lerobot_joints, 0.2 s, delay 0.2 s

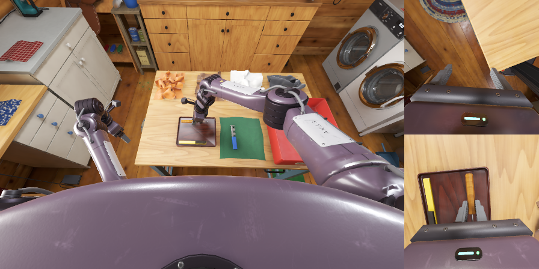R joints 68 2 -99 44 -55 4 44, 553 47 44, 1 31 -95, 100 -3 0, 17. L joints 6 -2 32 101 -18 -106 -46, 429 395 113, -1 0 -100, -54 -84 1, 92. Torso joints 845. Base. Head 0 63. Camera 120 2 735, 45 0 -89, 0 -100 0
{"right_j1.pos": 67.7, "right_j2.pos": 1.6, "right_j3.pos": -98.9, "right_j4.pos": 44.3, "right_j5.pos": -54.9, "right_j6.pos": 3.9, "right_j7.pos": 43.6, "right_grip.pos": 16, "left_j1.pos": 6.3, "left_j2.pos": -2.1, "left_j3.pos": 32.1, "left_j4.pos": 100.9, "left_j5.pos": -18.4, "left_j6.pos": -106.1, "left_j7.pos": -46.4, "left_grip.pos": 84, "t1.pos": 844.9, "forward.pos": 0.0, "left.pos": 0.0, "turn_left.pos": 0.0, "pan.pos": 0.0, "tilt.pos": 63.0}

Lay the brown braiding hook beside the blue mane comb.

{"right_j1.pos": 66.8, "right_j2.pos": 11.3, "right_j3.pos": -95.8, "right_j4.pos": 58.4, "right_j5.pos": -53.7, "right_j6.pos": -3.8, "right_j7.pos": 54.8, "right_grip.pos": 13, "left_j1.pos": 6.2, "left_j2.pos": -2.0, "left_j3.pos": 32.1, "left_j4.pos": 100.7, "left_j5.pos": -18.5, "left_j6.pos": -105.9, "left_j7.pos": -46.4, "left_grip.pos": 84, "t1.pos": 846.3, "forward.pos": 0.0, "left.pos": -0.1, "turn_left.pos": 0.0, "pan.pos": 0.0, "tilt.pos": 63.0}
